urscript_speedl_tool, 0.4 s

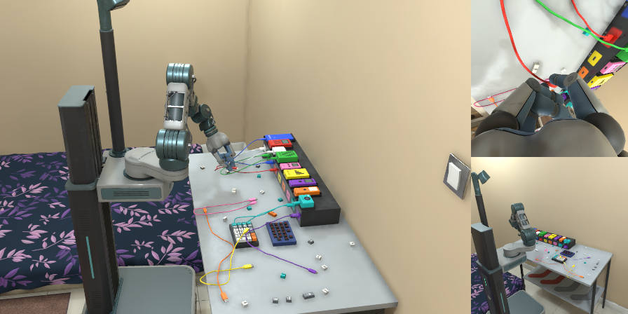R -4 1006 1855, 50 83 -23, 75 -55 -35, 0, tips 0 22 128, 12 0 160, 0 -19 95, -14 0 161. Base. Camera 1115, 1 46 89, 100 -2 0

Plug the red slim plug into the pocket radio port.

speedl(in_tool([0.125, 0.021, -0.161, -0.14, 0.39, -0.54]), a=5)
rq_move(255)
set_thumb([0.000, 0.000, 0.000])
set_index([0.000, 0.000, 0.000])
set_middle([0.000, 0.000, 0.000])
set_ring([0.000, 0.000, 0.000])
set_base([0.000, 0.000, 0.000])
